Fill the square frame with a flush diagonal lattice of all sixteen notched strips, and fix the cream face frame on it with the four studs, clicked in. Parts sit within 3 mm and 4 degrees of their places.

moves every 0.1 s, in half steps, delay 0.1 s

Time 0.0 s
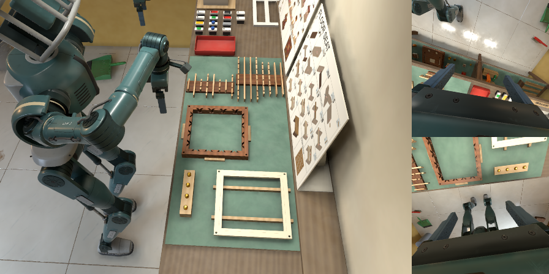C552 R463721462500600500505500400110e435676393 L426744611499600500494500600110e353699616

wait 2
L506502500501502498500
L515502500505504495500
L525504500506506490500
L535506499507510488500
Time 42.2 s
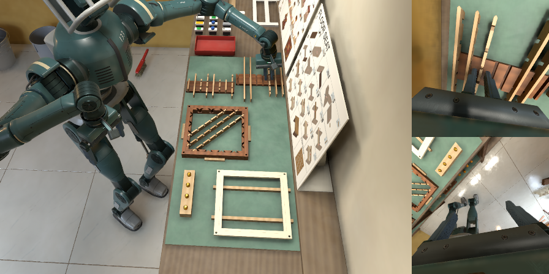C552 R425722412500600500445500417110e357692395 L568796564513599499401513505018e499723603

hold
hold
hold
hold
L500492500
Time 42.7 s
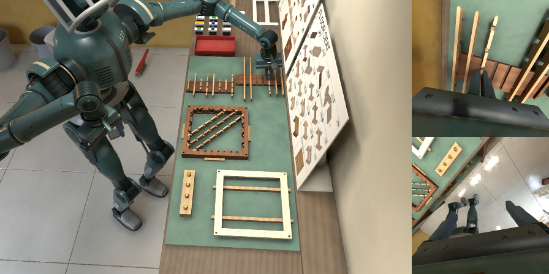C552 R425722412500600500445500417110e357692395 L568796564513599499401513505005e499723603

L500486500
L500482500
L498480500501500498500
L490476502499500490500
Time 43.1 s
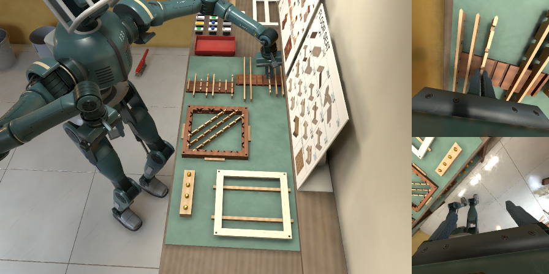C552 R425722412500600500445500417110e357692395 L568793563513599499401513505005e499723603

L479476499500502484500
L463476476500508484500
L450480449499514488500
L446486425501520496500
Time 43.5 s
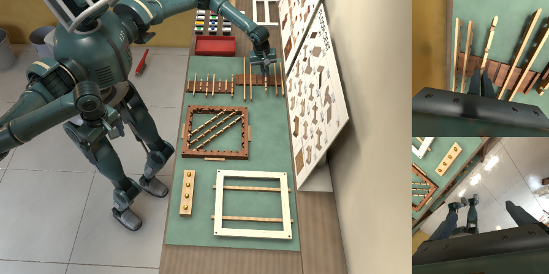C552 R425721412500600500445500417110e357692395 L562788560524597498403524509005e495720610

L446496410503524503500
L447500404504524509500
L447500404504524509500
L447500404504526507500e530500447
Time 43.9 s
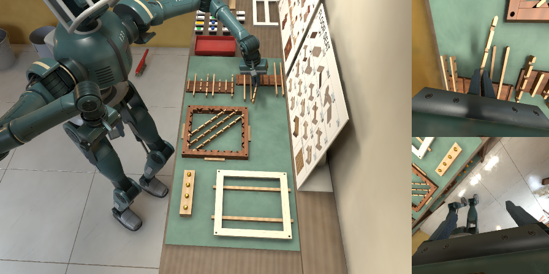C552 R425722412500600500445500417110e357692395 L550787541521598497406521526005e497721606

Re497494503 L446500402504526507500e528502439
L447500404502526510500e527504437
L447502406502524510500
L447500406504524507500
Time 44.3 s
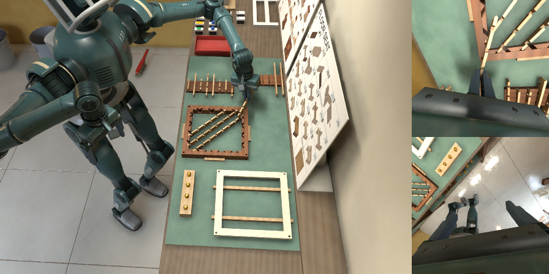C552 R425721412500600500445500416110e356692396 L539787520514599496411514544005e504722594

L447500406504524507500
L447500406502526510500
L447500406502526510500
L448500408504524507500
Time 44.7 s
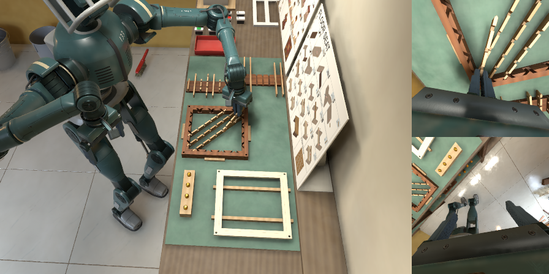C552 R425722412500600500445500417110e356692396 L527787500507600497420507560005e508724577

L449498414503522505500
L456498424501520506500
L466500439501516506500
L477504458501512504500
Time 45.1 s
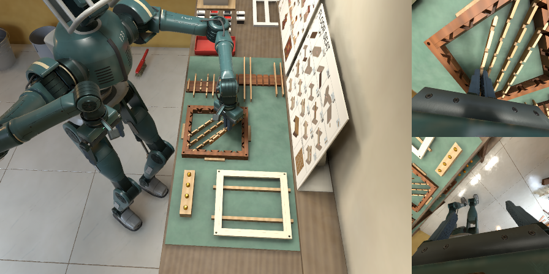C552 R425722412500600500445500417110e356692396 L517787483502600499431502572005e509725559

L486510477
L496510491500502500500
L500508498
L500506500
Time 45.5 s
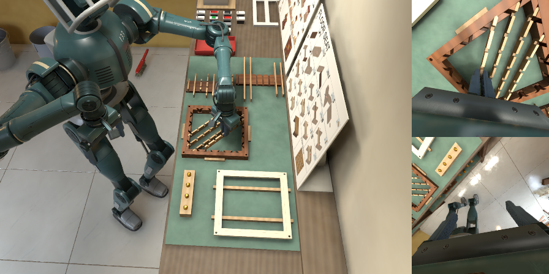C552 R425722412500600500445500417110e356692396 L515788478501600499434501575005e508726553

hold
hold
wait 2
L500506500500500502500
L500510502
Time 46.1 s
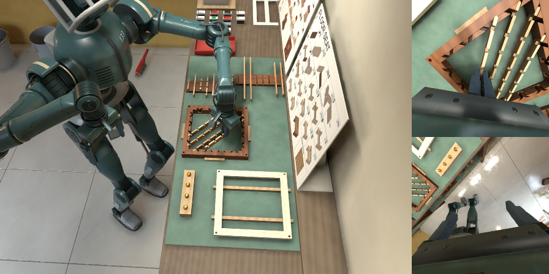C552 R425722412500600500445500417110e356692396 L515789478501600499434501575005e508726553

L499510502
L500508502
L502504500
L501504498
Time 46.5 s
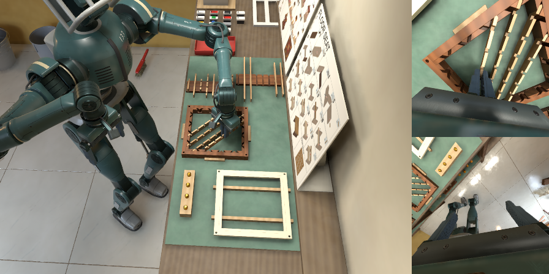C552 R425721412500600500445500417110e356692396 L515791478500600499434501575005e507727553

L503504497
hold
hold
L500502500
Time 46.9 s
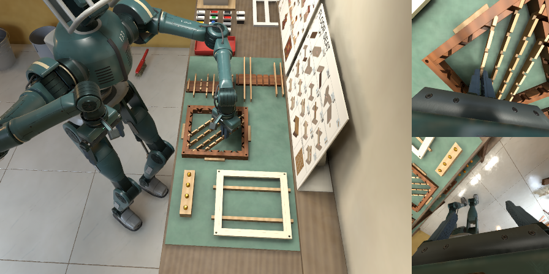C552 R425722412500600500445500417110e356692396 L515791478500600500434500575005e507727552

hold
hold
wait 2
L500504500
L500510500
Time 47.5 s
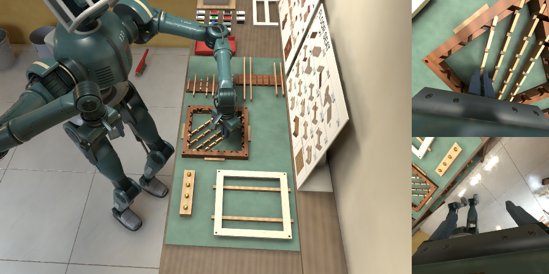C552 R425722412500600500445500417110e356692396 L515792478500600499434501575005e507728552

L500512498
L500512498
L500512498
L502512500
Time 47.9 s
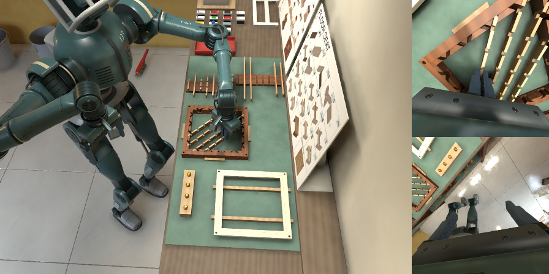C552 R425721412500600500445500417110e356692396 L515794478500600499434500575005e507729552

L502510500
hold
hold
L500500498500500500513
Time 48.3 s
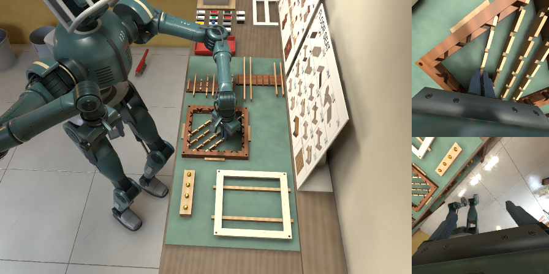C552 R425721412500600500445500417110e356692396 L515796478500600500434500575005e507729552

hold
hold
hold
hold
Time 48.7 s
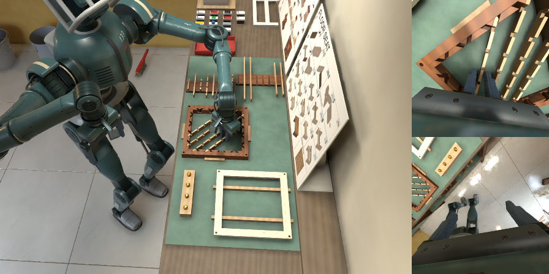C552 R425722412500600500445500417110e356692396 L515796478500600500434501575018e507729551

hold
L500488500
L499476504
L496466524500494500500
L490468550500484500500
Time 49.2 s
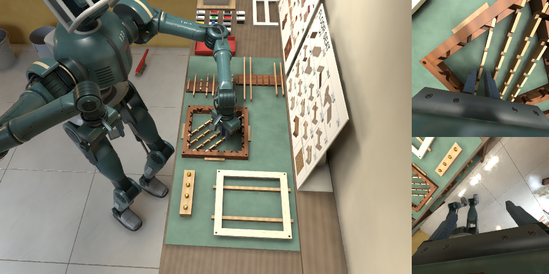C552 R425722412500600500445500417110e356692396 L515792478500600500433501575018e507728552

L485478578500476500500
L478494599500470500500
L474502610500468500500
L477502611500468502500
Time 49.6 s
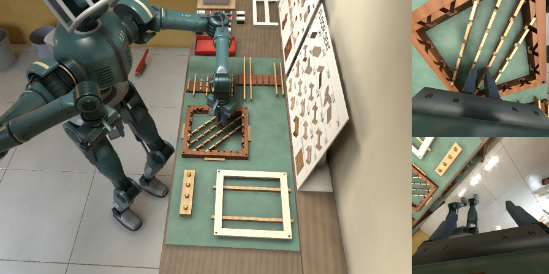C552 R425722412500600500445500417110e356692396 L511789496501600499421501561018e509726568

L475502612502466501500
L474504610502466501500
L476504609500468502500
L476502609500468500500
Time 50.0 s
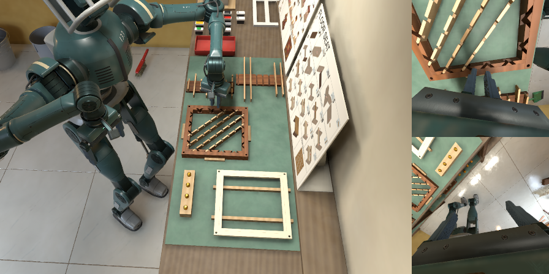C552 R425722412500600500445500417110e356692396 L506789520500600500408500540018e504725592

L474502610502468500500
L475502605502468501500
L480502592500472502500
L484502574500478502500
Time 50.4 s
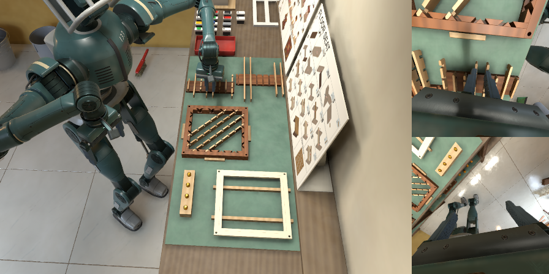C552 R425722412500600500445500417110e356692396 L500789543500600500401500517018e492721614

L489502552502484500500
L492502535502490500500
L496504517
L500506506
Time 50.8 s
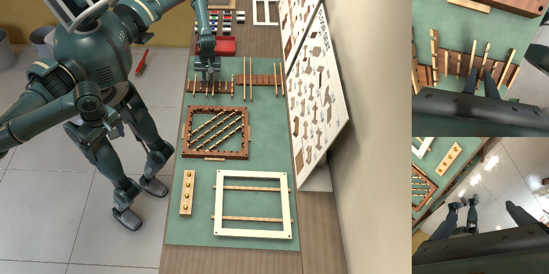C552 R425722412500600500445500417110e356692396 L498790553500600500400500506018e483717624

hold
L500502500
hold
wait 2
L500506500
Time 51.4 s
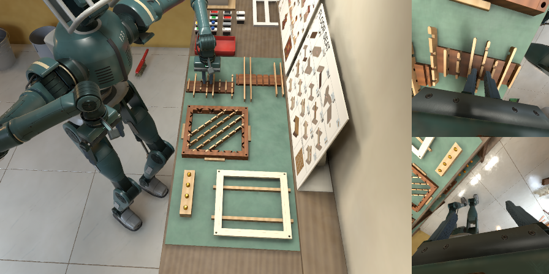C552 R425722412500600500445500417110e356692396 L498791553500600500400500506018e482717624

L500512500
L498520500500498500500
L496524501
L496520501
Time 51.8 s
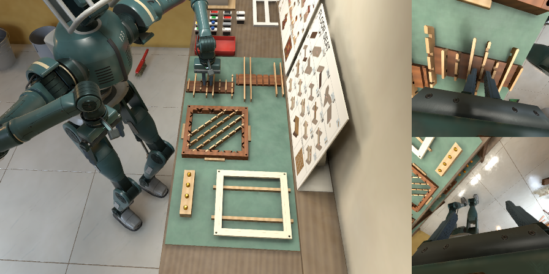C552 R425722412500600500445500417110e356692396 L498794553500600500400500506018e482718624

L498512500
L500506500
hold
hold
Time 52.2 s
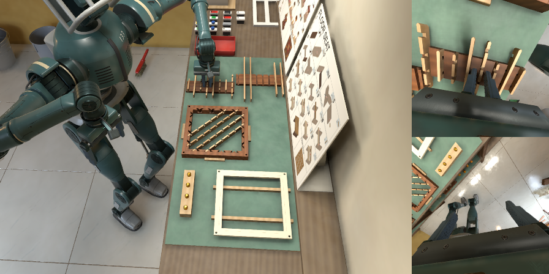C552 R425722412500600500445500417110e356692396 L497796554500600500400500506018e483718623

L500500500500500500482
hold
hold
hold
hold
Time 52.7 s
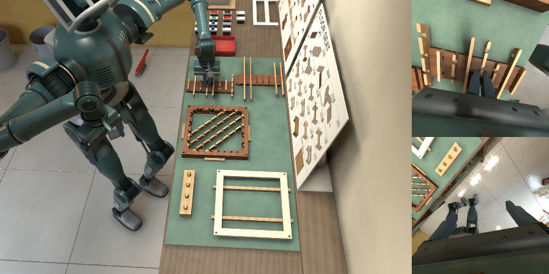C552 R425722412500600500445500417110e356692396 L497796554500600500400500506006e483718623

hold
L498490500
L500478498
L500462492500504500500
L498454482500508500500
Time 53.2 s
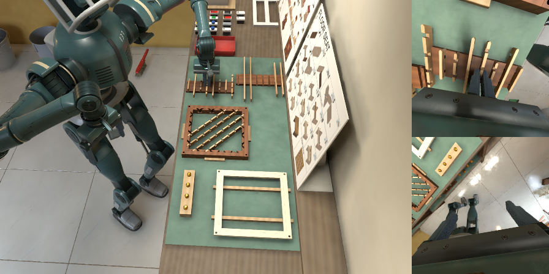C552 R425722412500600500445500417110e356692396 L497793553500600500400500506005e482718624

L495466458500518500500
L492486434500530500500e551514450
L491498422500536500500e561516431
L492500421500536500500
